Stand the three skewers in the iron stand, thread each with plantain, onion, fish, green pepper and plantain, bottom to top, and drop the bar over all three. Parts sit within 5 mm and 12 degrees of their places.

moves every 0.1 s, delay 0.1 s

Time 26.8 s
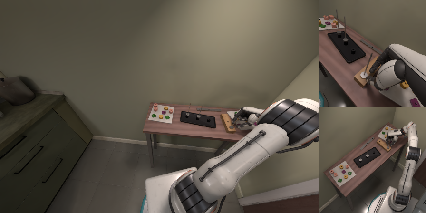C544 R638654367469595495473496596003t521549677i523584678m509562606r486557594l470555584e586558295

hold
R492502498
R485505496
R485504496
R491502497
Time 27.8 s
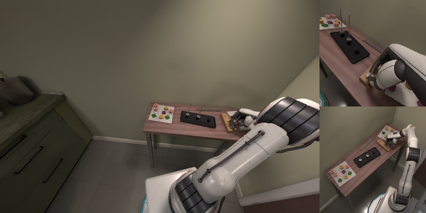C544 R633657366469595496473496596002t522549677i523584678m509562606r486557594l470555584e583555294

hold
Rt500505500i500496500
hold
Rt500505500i501495500
Rt500506500i501494500
Rt500507499i501494500
Rt500508499i500499499
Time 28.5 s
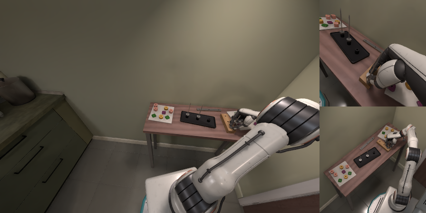C544 R633657366469595496473496596000t522552678i523580679m509562606r486557594l470555584e583555294

Rt500507498i501494498
Rt501513496i502487496m500500496r500501496l500501497
Rt501519493i503481493m500499495r500500496l501500496
Rt501519493i503480492m500500495r500500496l501501496
R499500499m500500495r500500496l501501496
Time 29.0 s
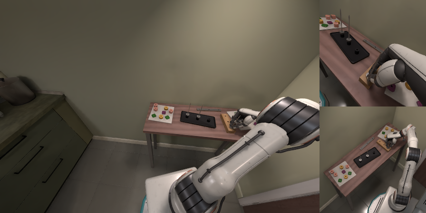C544 R633657366469595496473496596000t523556677i523578679m509562602r486557591l470556582e583555294

R499497499m500500496r500500496
R499492499m500500496r500501496l500501497
R499486500t500512496i502486495m500500496r500501496l500501497
R499483500t500507498i502490497m500500496r500501496l500501497
R499482500t500508498i502489497m500500496r500501496l500501497
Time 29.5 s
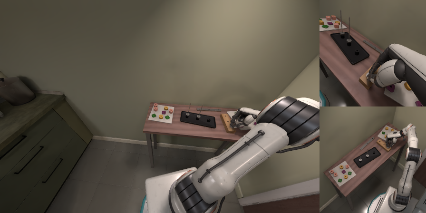C544 R633654365469595496473496596000t522556676i523579679m509562595r486558585l470558576e582554294

R499485500t500510497i502488496m500500496l500501497
Rt500512496i502486495m500501497r499502498l500501498
Rt501514495i502485494m500502498
Rt501516494i503483494r499502499
Rt501517494i503481493
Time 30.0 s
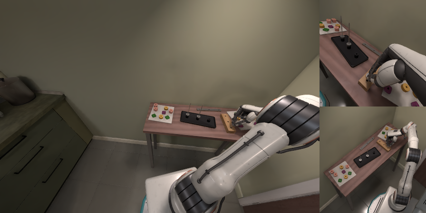C544 R633649366470595496473496596000t522556677i523578679m509564590r486560580l469559572e581553293

R492496504500501500500r500501499
R481490512501502499500
R469487520501502499500
R461487525501503499500
R458492528501504499500
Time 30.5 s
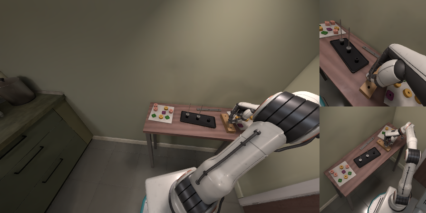C544 R626646371470595497475495597000t521556676i523578679m509564589r486561580l469559572e575549293

R457498529501504500500
R462504526501503500500
R470507520501503500500
R481506512
R491503504
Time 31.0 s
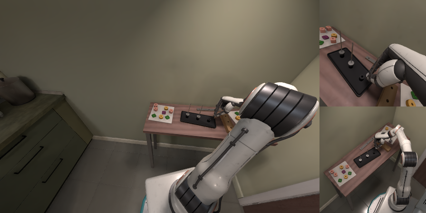C544 R606646385471596499481495598000t521556676i523578679m509564589r486561580l469559572e564544294

hold
hold
hold
R493503498501500500500
R488507497
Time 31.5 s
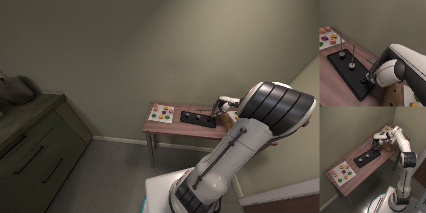C544 R603647386470596500482495598000t521556676i523578679m509564589r486561580l469559572e563543294

R490508497501500499500
R496506498
R499506499
R500506500
R500508499
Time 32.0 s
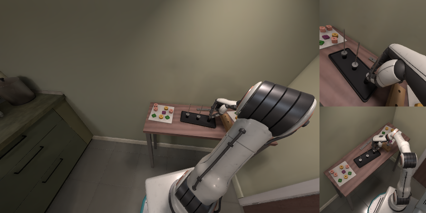C544 R600651386471596501482493598000t521556676i523578679m509564589r486561580l469559572e562543293

R499509499
R499509499
R499508499
R500504499
R500501500
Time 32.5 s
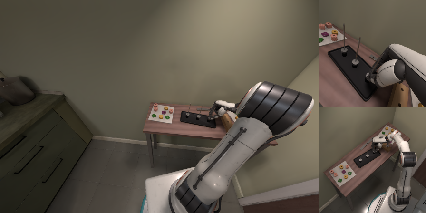C544 R600656385471596501482493598000t521556676i523578679m509564589r486561580l469559572e564544295

hold
hold
R499499499i503482493
Rt501511496i502487495m500499503r500499502l501499502
Rt500501499i500498498m500499505r500499505l501497507
R500498500t500494500i500505499m499498513r500496510l500498508
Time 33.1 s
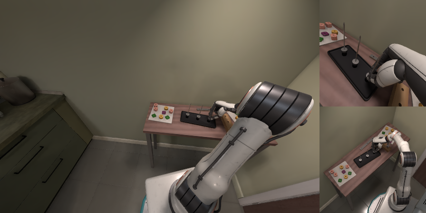C544 R600656385471596501482493598000t521556676i523578679m509564591r486560581l469558573e564544295

Rt500493500i499506500r500497510l501498509
R499496499t500493500r500499507
R499488499t500497500m500500503r500500503
R499477499t500500501m500500503r500500502l500500502
R499464499t500501500l500500501
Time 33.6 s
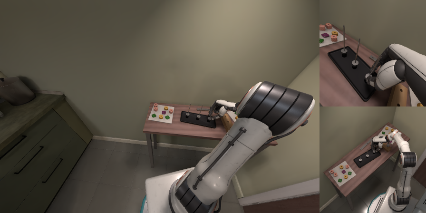C544 R600652385471596501482493598003t521548676i522584678m509562604r486557593l470556584e563544294

R499454499t500501500m500500501
R500449500
R500450501
R502452505499502500500
R505462511498505499500
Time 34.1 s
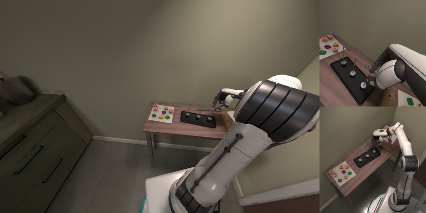C544 R601628386472596502482493598002t521549677i522584678m509562606r486557594l469556585e556539288

R509490520498506498500
R512522526498507498500
R512540529498506498500
R511541528499505498500
R510542527499505498500
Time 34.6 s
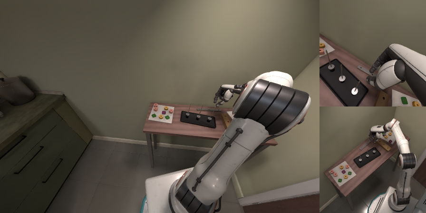C544 R606632398475597500493498600002t521549677i522584678m509562606r486557594l469556585e559542293

R510542527500505497500
R509542526500504497500
R508541524501504498500
R505535517501503498500
R503527510
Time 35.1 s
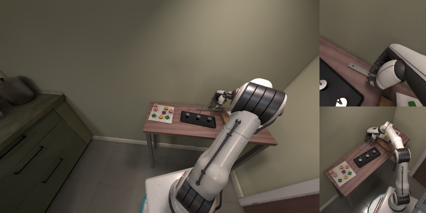C544 R612654412477597499500501600002t521549677i522584678m509562606r486557594l469556585e568552307

R501515504
R500506500
hold
hold
hold
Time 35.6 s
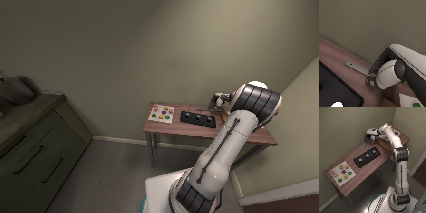C544 R613660414478598500501500600002t521549677i522584678m509562606r486557594l469556585e570554310

hold
R498506499
R497512499
R497513499
R499509499
R500505499
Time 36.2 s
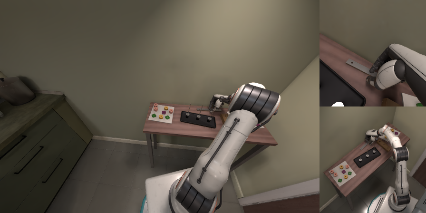C544 R612664414478598500501500600002t521549677i522584678m509562606r486557594l469556585e570555311

R501505497
R504505492i500501500
R507505488
R509505486
R509504485
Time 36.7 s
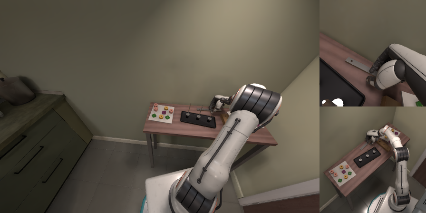C544 R614664412478598502501499600002t521549677i523583678m509562606r486557594l469556585e571555310

R509504484
R510501486
R510498487
R508498488
R504496492
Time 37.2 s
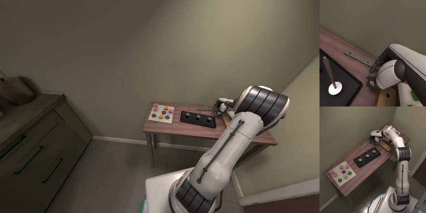C544 R619666405478598501501499600002t521549677i523584678m509562606r486557594l469556585e573555307

R501492496
R499485499
R499481499
R499486499
hold
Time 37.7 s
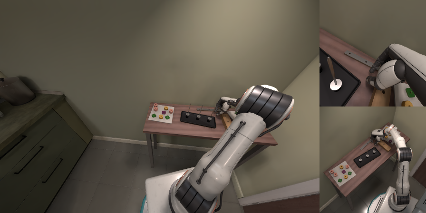C544 R620660403478598501501500600002t521549677i523584678m509562606r486557594l469556585e572553305

R499499500
hold
hold
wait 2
R498498499
hold
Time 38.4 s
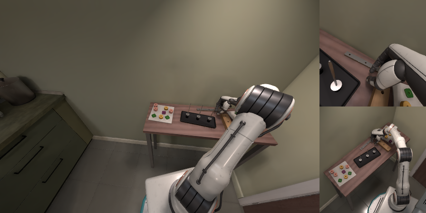C544 R620659403478598500501500600002t521549677i523584678m509562606r486557594l469556585e572553305

hold
hold
R496500504500501499500t500497500i499503500
R492501508501501498500t500491500i499509500
R488502512501501497500t500486500i499514500
R487502513501501496500t500484500i499517500
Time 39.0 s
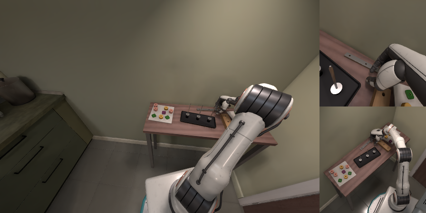C544 R619660405479598501502499600007t521546677i522587678m509562606r486557594l469556585e571552305

R487502514501502496500t500488500i499513500
R488502513502502496500
R489501511502501497500i500502500
R491501509501501497500
R494503506
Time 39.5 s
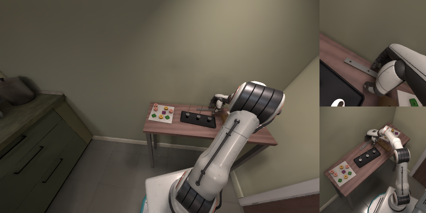C544 R613661413485599503505497600033t521529677i521605678m509562606r486557594l469556585e567551307

R496506502
R498507500
R499507499
R500506499
R500505499
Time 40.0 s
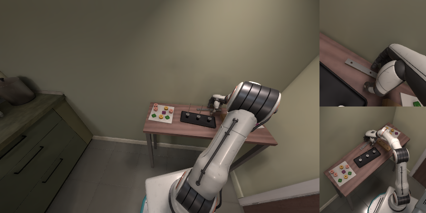C544 R611665415487599504505497600033t521529677i522605678m509562606r486557594l469556585e566552309

hold
R499500499
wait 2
R499500498t500506500i500496500
R499500497
R499500497i500496500
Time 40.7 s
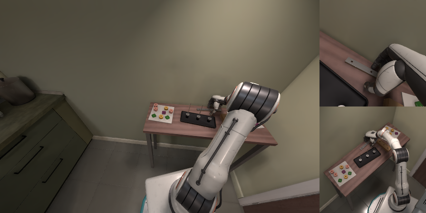C544 R611666415487599504505497600032t521529677i522604678m509562606r486557594l469556585e567552309

R499500496t500505500i499500500
R499500495
R499500495t500504500i500501500
R499500495t500504500
R499500495t500503500
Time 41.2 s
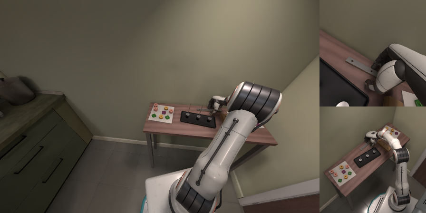C544 R611666413487599504505497600023t521538677i521603678m509562605r486557594l469556585e566552308

R500500495t501503500
R500500495t501503500
R500500495t500503500
R500500495i500499500
R500500495t500502500
